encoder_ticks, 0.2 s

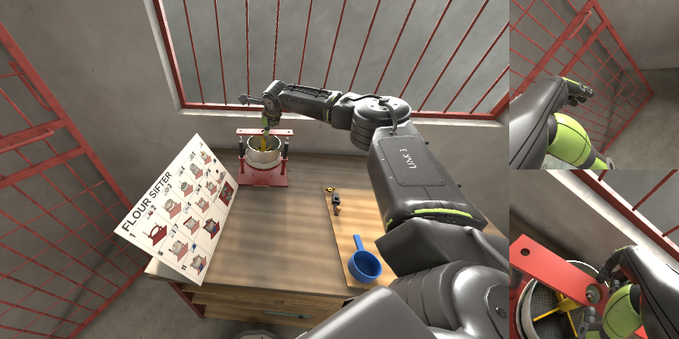R joints 99 39 -108 57 76 -58 55, 686 -363 234, 1 6 -100, 88 -47 -2, 21, tips 16 22 107, 17 70 108, 6 45 63, -10 43 56, -22 41 51. L joints 83 77 -38 125 83 -106 51, 375 344 415, 1 0 -100, -98 -17 -1, 96, tips 15 12 123, 21 -106 124, 4 -106 125, -13 -107 122, -28 -104 102. Torso joints 465. Base. Head -25 42. Camera 99 -36 641, 67 -32 -67, -43 -90 0
3176,2492,824,2702,2908,1392,2672,21,16,22,107,17,70,108,6,45,63,-10,43,56,-22,41,51,2995,2923,1613,3475,2991,841,2628,96,15,12,123,21,-106,124,4,-106,125,-13,-107,122,-28,-104,102,465,0,0,2048,1759,2525

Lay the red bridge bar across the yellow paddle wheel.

3161,2493,824,2703,2899,1405,2680,5,16,28,105,18,62,105,6,44,63,-10,43,56,-21,41,52,2995,2924,1613,3476,2991,841,2628,96,15,12,123,21,-106,124,4,-106,125,-13,-107,122,-28,-104,102,465,0,0,2048,1759,2525
